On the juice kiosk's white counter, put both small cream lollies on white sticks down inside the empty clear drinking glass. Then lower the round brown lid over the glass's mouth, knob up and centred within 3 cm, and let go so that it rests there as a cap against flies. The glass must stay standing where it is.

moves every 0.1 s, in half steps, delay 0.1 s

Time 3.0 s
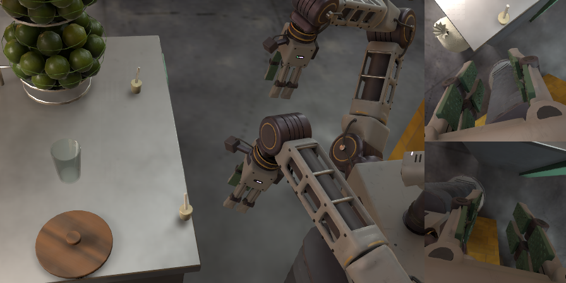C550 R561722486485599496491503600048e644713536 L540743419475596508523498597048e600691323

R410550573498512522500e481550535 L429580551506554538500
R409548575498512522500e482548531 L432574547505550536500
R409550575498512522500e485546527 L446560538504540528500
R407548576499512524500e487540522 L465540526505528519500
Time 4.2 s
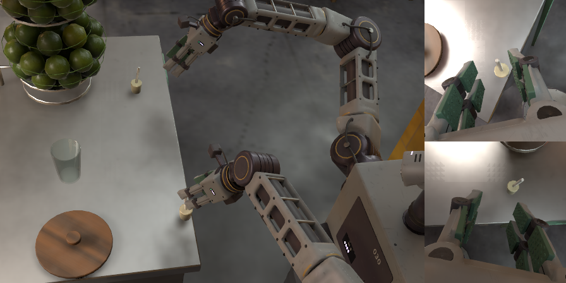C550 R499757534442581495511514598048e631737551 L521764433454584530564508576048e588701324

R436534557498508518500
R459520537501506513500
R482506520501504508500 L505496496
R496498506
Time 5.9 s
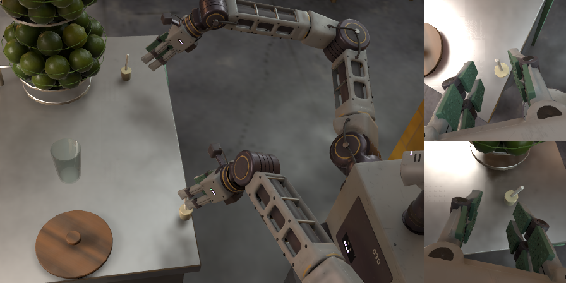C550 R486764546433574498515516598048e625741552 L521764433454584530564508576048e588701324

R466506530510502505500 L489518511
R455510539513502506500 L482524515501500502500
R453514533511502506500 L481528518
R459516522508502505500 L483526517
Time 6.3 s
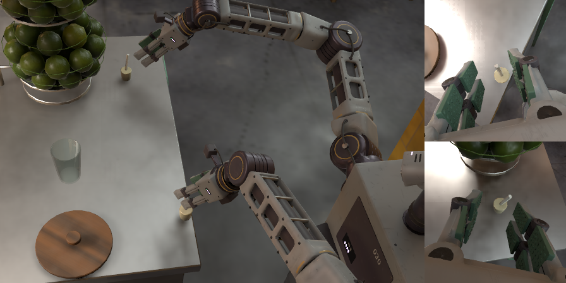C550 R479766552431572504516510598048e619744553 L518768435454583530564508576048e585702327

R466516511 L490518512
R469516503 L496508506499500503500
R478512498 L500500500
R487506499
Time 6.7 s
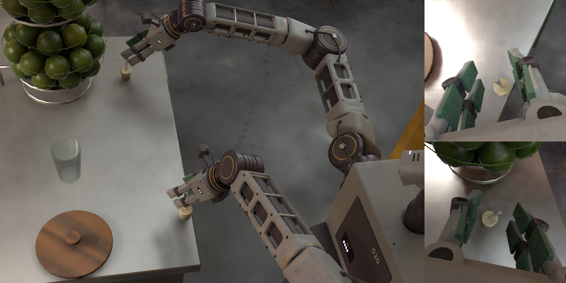C550 R470771555430571506516507598048e610751553 L514773439453583530564509576048e582704331

hold
R502500499
hold
hold
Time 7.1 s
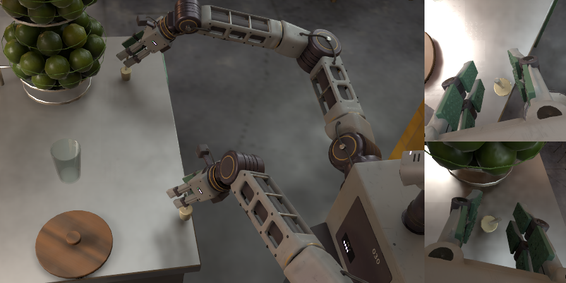C550 R468772556429570507516507598048e608753553 L514773439453583530564509576048e583704331

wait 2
R505494496
hold
R505494496
hold
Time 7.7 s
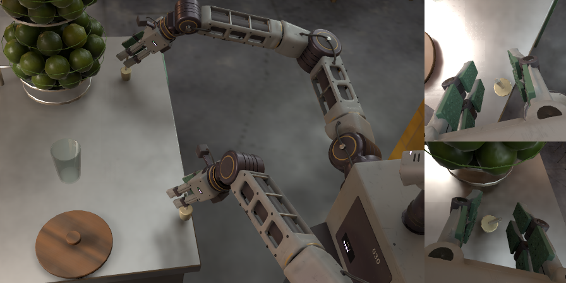C550 R468772555429570507516507598048e608753553 L514773439453583530564509576048e582704331

hold
hold
R501496502496498495500
R498498505490498491500
R495500508482498487500
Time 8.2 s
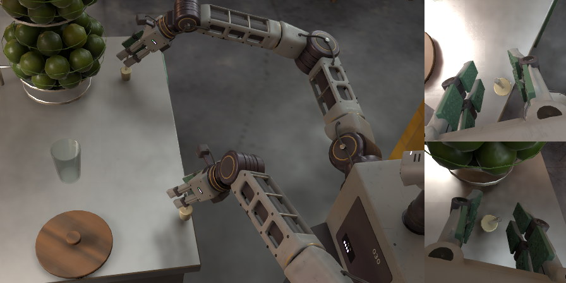C550 R468772556431572505516509598048e607754553 L514773439453583530564509576048e582704331

R494500511479496484500
R495500508482496486500
R497500503488498492500e449534483
hold
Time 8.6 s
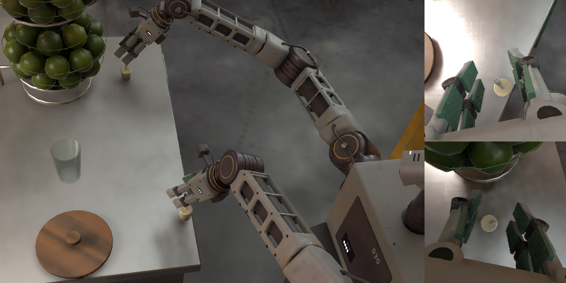C550 R465773559439579493515521597048e594766550 L514773439453583530564509576048e582704331

R506494498499500498500 L507496495
hold
hold
R504496499501502502460 L502498499500500500460
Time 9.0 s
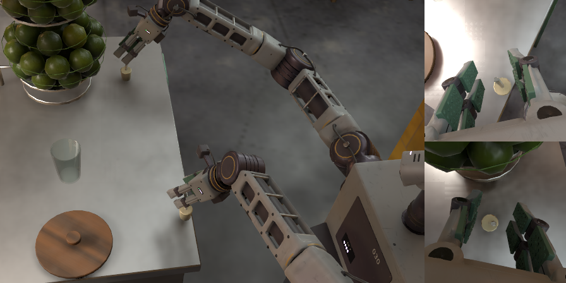C550 R465773559440580492515521596048e592767549 L515773438453583530564509576048e583704331

R503496497501500502460 L502498499500500500460
R504496499500500500460 L502498499500500500460
R506496498500500500462 L503496497500500500461
hold
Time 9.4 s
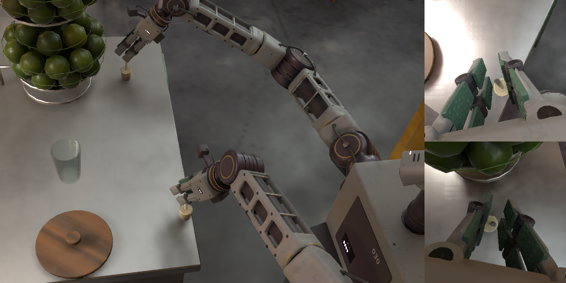C550 R465773559440579492516521596010e592767549 L514773439453583530564509576012e582704331

hold
R505494496
R503486497 L504486499502500499500
R503474492 L501472497504500499500
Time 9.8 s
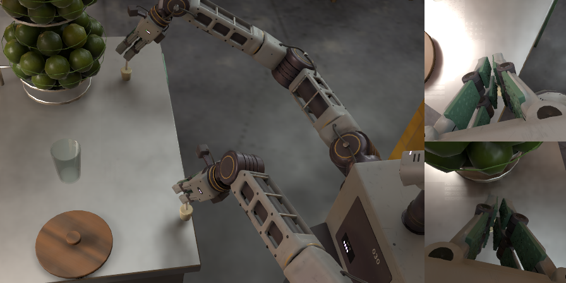C550 R465772558440579492515521596006e592767549 L514773439453583530564509576007e582704331

R501456476502500499500 L495458491514498497500
R498446456504500499500 L489452487528496494500e496514461
R491442426507500497500 L480456482543494490500
R487442404509500496500 L472462478555492487500
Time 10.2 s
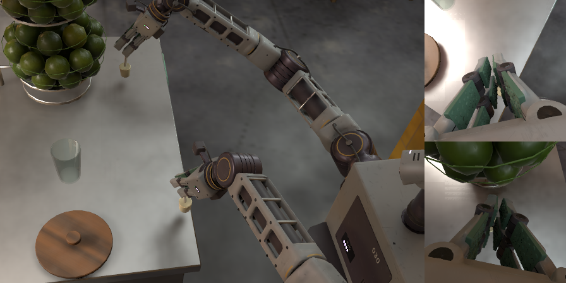C550 R464764553440580493516520597006e587768547 L512765438455580540563496578007e583705325

R485444392509500496500 L467468476563492485500
R483448389509500496500 L467468476565492484500
R484450391509500496500 L469470480565492484500
R484448391509500496500 L470468484565490484500e482582441
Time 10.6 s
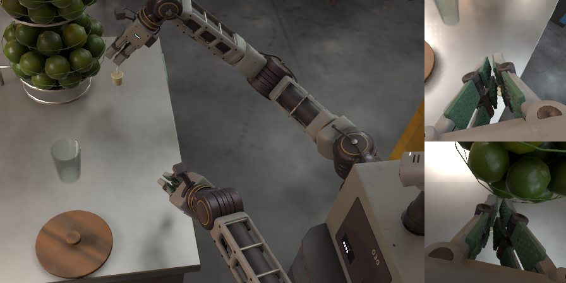C550 R460753530443582499516512598006e574769539 L505758433460560570555455570007e580718308

R484450391507500497500 L469470482565490484500e482592447
R482458391507500497500 L471470479563492487500e482602453
R480468396506500498500 L472472478560492488500e482606464
R477474402506500498500 L475472480555492487500e483604477
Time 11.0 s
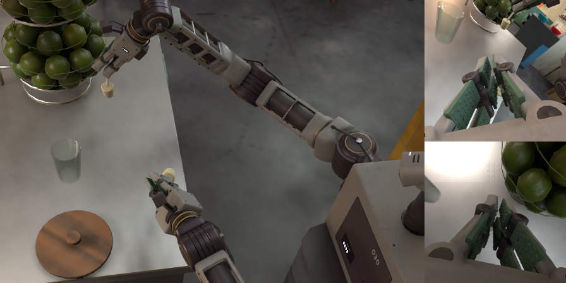C550 R456744507445583504516506598006e560765528 L498752429460527587544422545007e577735295

R476480410504500499500 L478474483551494487500
R477484419504500500500 L479476484547494488500
R480488424 L480478486544494492500
R482490425502500499500 L482478487544494492500
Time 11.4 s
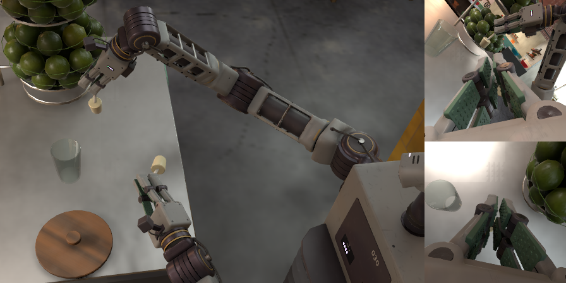C550 R450740488446584507517503599006e551761516 L492747425456499590534407516007e575755291

R484492431502500499500e478472459 L484478487543494490500
R487494432503500501500e483466468 L482478486543494490500
R488496436503500501500e486468469 L482476486543494490500
R488498440 L482476486543492490500
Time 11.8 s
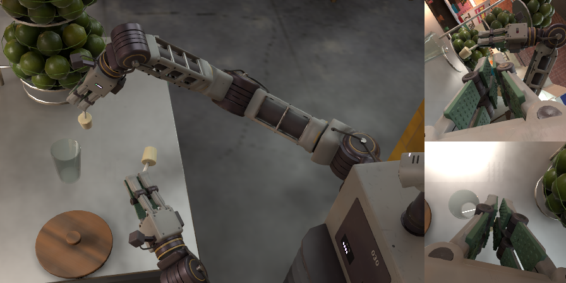C550 R446740473446584509517501599006e546755508 L487743422452476584527404488007e573778294

R490502446 L484478485543492490500
R494502455500500500500 L486482486536494493500
R496500467 L490486491528496496500
R501498480 L496488495516498498500
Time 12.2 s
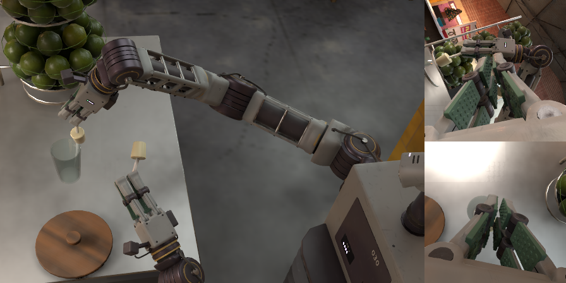C550 R444741463447584509517500599006e544752502 L482739419446458573522409464007e575800305

hold
hold
L507494497
R503496497
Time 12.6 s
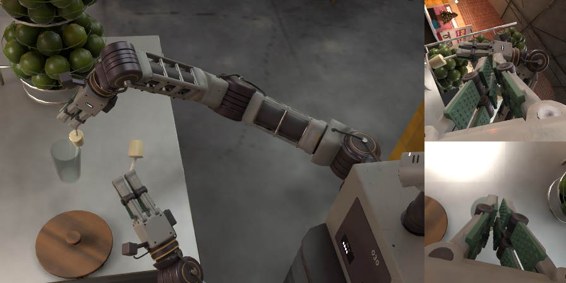C550 R444741462447584509517500599006e543752500 L481739419445455570522411459007e576806310

R494496496
R481496495502498499500
R472512494
R471530492
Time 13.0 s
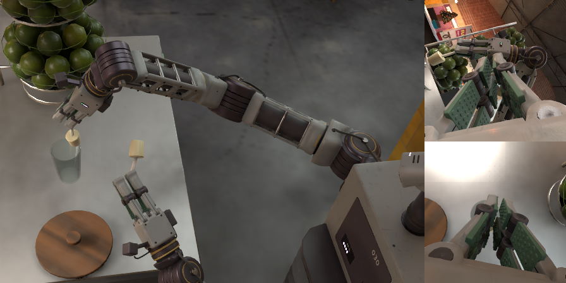C550 R440741461447584509516500599006e542751498 L482738419445455570522411459007e576806310

R481552495
R495568498
R502570499
R504562500
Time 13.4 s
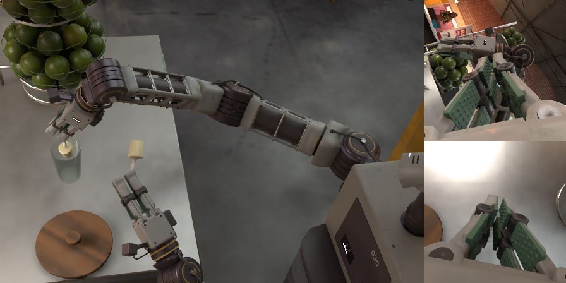C550 R436754460447584509516499599006e542756499 L481739419445455570522411459007e576806310

R506550498
R505538496
R503524497
R503514497 L503496497
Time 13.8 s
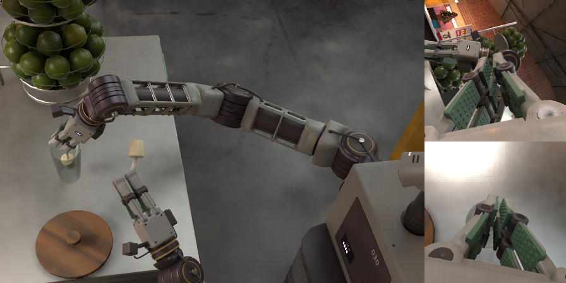C550 R437765461447584509516499599006e543762503 L482738419445455570522411459007e576806310

R504506499
hold
hold
hold
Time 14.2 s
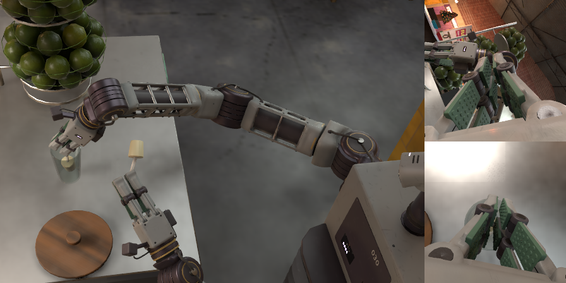C550 R436767461447584509516500599006e544763504 L481739419445455570522411459007e576806310

R505496496500500500510
R505496496500500500507
hold
hold
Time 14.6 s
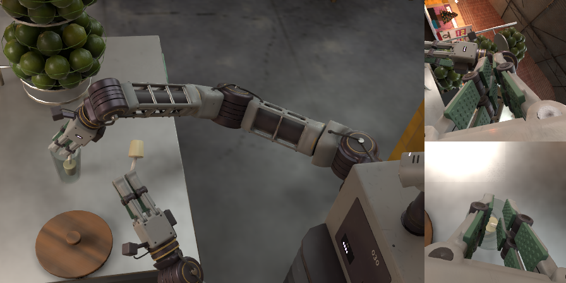C550 R437767460447584509516500599014e544763504 L481739419445455570522411459007e576806310

hold
R504490499
R504482499
R505466496e493488481
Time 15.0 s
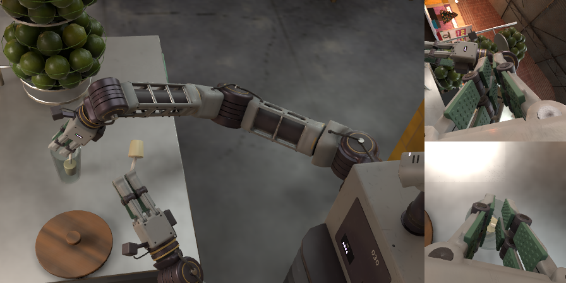C550 R437766461447584509516500599014e544763504 L481739419445455570522411459007e576806310

R509450496498498501500e493484481
R526436494488496502500e499488496
R544432492475492503500
R566432488463488504500
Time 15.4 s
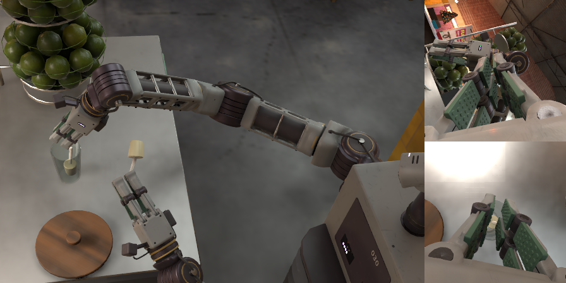C550 R439755460446584503514506599014e543761503 L481739418445455570522411459007e576806310

R586434484451484506500
R599432484445482506500
R602432482440480506500
R602430480439480504500
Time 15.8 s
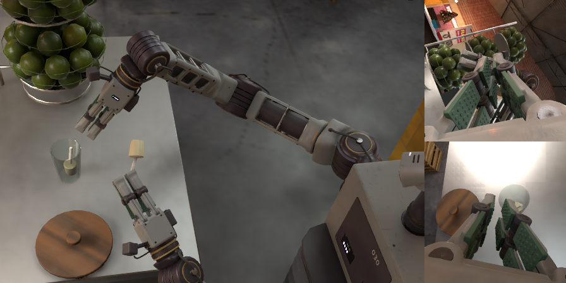C550 R457741457444576467502541591014e550765515 L482739419445455570522411460007e576806310

R601430479439480504500e537548541
R597432478442480505500e534550532
R589438481446480504500
R572450486458484503500
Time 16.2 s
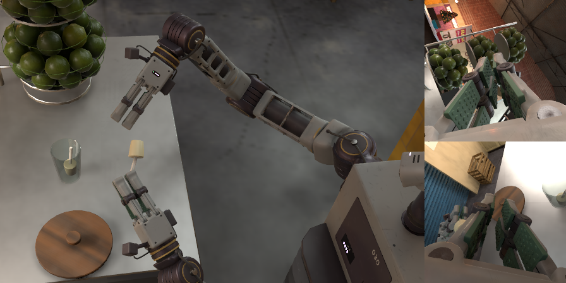C550 R478727454449552432489575565014e559775525 L481739419445455570522411459007e576806310

R550466490473490502500
R527482492485494499500
R511492496
R505496496498498501500
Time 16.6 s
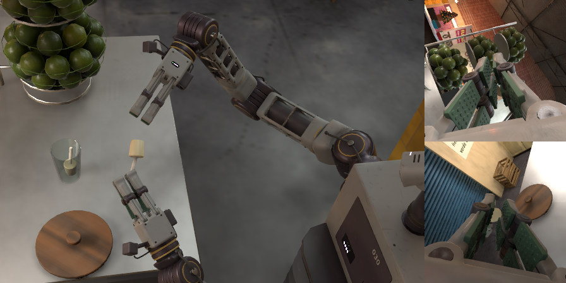C550 R486722453453538420485585550014e563780529 L482738419445455570522411459007e576806310

hold
R503498497500500500538
R502502493
R501508487497498499500
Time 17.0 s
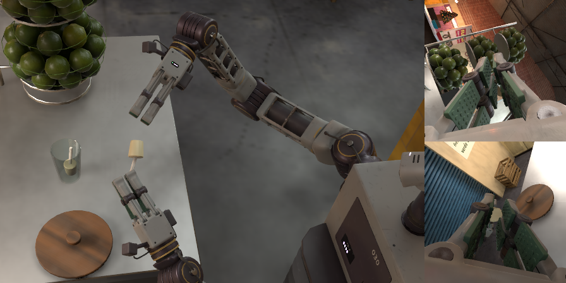C550 R486722452453538420484585550021e563781529 L481739419445455570522411459007e576806310

R497518475497496499500
R492524467497496497500
R488524462
R486520463498498501500
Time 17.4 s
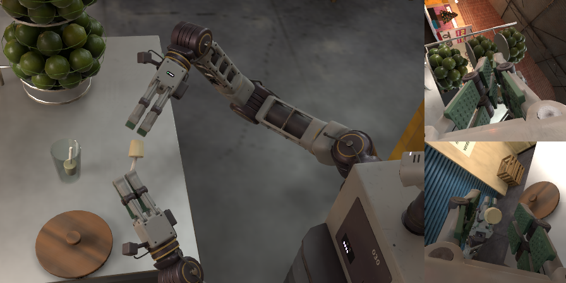C550 R484726447456537418485587547052e563783527 L481738419445455570522411459007e576806310

R490512469
R495504481
R500500489
hold
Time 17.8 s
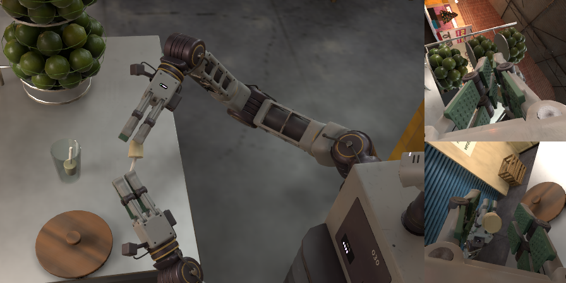C550 R481729442456536418484587547052e561785525 L481739419445455570522411459007e576806310

hold
hold
R503496497500500500465
hold
hold
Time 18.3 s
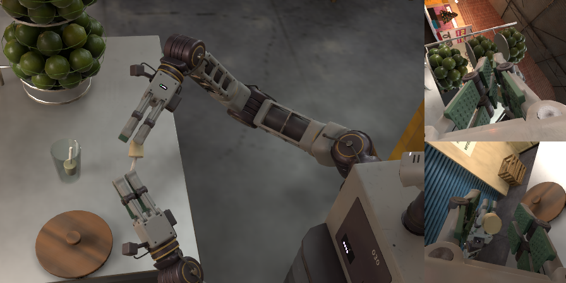C550 R481729442456536418484587547051e561785524 L481739419445455570522411459007e576806310

hold
hold
hold
hold
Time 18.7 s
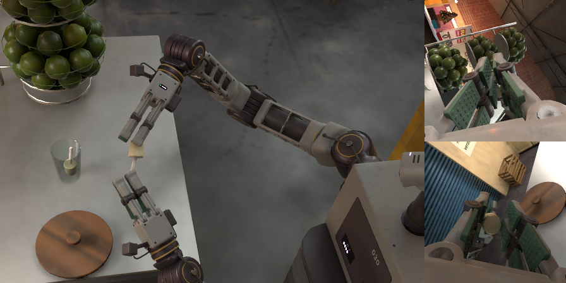C550 R481729442456536418484587547028e561785524 L481738419445454570522411459007e576806310

hold
L504496499500500500529
hold
hold
hold
